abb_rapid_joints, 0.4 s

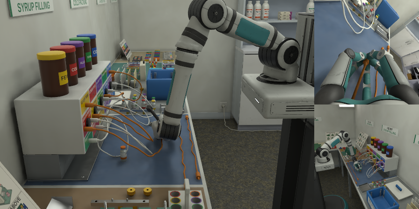R joints -24 58 108 -67 73 -86, 503 -43 844, 10 -92 -37, -96 1 -29, 8, tips 0 -13 143, 11 -4 143, 7 9 142, -6 10 143, -12 -4 143. Torso joints 697. Base. Camera 496 1192 1375, 2 -94 -33, -100 -2 -2
MoveAbsJ [-24.2,57.6,108.0,-67.1,73.3,-86.2], vmax, fine, tool0;
g_MoveTo 8.0;
Set_thumb [0.0,-12.9,143.1];
Set_index [11.0,-4.1,142.9];
Set_middle [6.7,9.2,142.2];
Set_ring [-6.2,9.9,142.5];
Set_little [-11.8,-4.4,142.8];
Set_torso [697.1];
Set_base [0.0,0.0,0.0];

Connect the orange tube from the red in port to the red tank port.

MoveAbsJ [-24.2,54.7,109.6,-66.7,73.8,-87.4], vmax, fine, tool0;
g_MoveTo 5.0;
Set_thumb [0.0,3.9,131.3];
Set_index [-14.3,4.1,122.5];
Set_middle [-7.3,-10.8,123.2];
Set_ring [8.0,-12.1,122.4];
Set_little [13.5,4.2,122.1];
Set_base [0.0,-0.1,0.0];
